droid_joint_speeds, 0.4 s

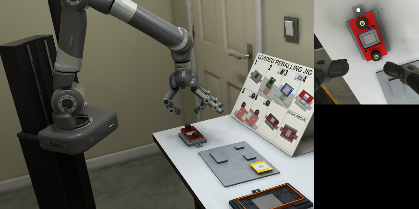R joints -39 11 -14 115 -14 63 -15, 467 199 123, 0 0 -100, 94 35 0, 50, tips 0 -38 159, 30 125 157, 0 35 162, -30 125 157. Torso joints 661. Base. Camera 1036 -916 644, -50 79 -35, 86 49 -13

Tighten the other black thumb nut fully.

[0.14, -0.10, -0.07, -0.19, -0.14, 0.35, -0.31, 0.67, 0.000, 0.000, 0.000, 0.000, 0.000, 0.000, 0.000, 0.000, 0.000, 0.000, 0.000, 0.000, 0.000, 0.000, 0.000, 0.000]
